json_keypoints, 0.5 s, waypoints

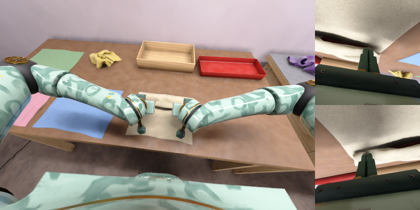R 446 -99 34, 62 -5 -79, 8 100 -1, 3. L 456 81 35, 62 -4 -78, 6 100 0, 2. Base. Camera 169 5 479, 54 3 -84, 6 -100 0
{"right": {"points": [372.4, -92.8, 128.4, 445.4, -110.2, 34.0, 447.1, -87.7, 33.9]}, "left": {"points": [381.6, 85.3, 129.2, 456.5, 91.6, 35.0, 455.2, 69.6, 35.1]}, "base": [0.0, 0.0, 0.000]}

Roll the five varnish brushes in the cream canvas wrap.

{"right": {"points": [384.5, -90.4, 128.1, 457.6, -107.9, 33.8, 459.3, -84.8, 33.7]}, "left": {"points": [393.3, 88.8, 129.0, 468.3, 95.4, 34.9, 466.9, 72.5, 35.0]}, "base": [-11.8, -3.5, 0.000]}
